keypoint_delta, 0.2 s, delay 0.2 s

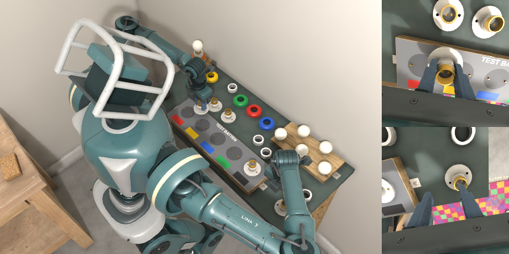R 173 1111 514, 0 100 1, 65 1 -76, 45. L -81 1105 902, 1 100 1, 62 0 -79, 28. Base. Camera 1195, -9 81 58, 99 11 0

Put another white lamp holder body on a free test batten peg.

R515507475503501499502500498 L494509438497499505505499496 B500500500
